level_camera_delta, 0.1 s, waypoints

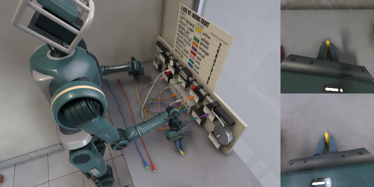R 211 892 490, 23 82 -52, -91 -1 -41, 14. L -35 892 1115, -4 82 58, 100 0 6, 12. Base. Camera 908, 0 70 71, 100 0 0

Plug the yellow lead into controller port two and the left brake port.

R499501500500500501486 L499502500499500501488 B500500500
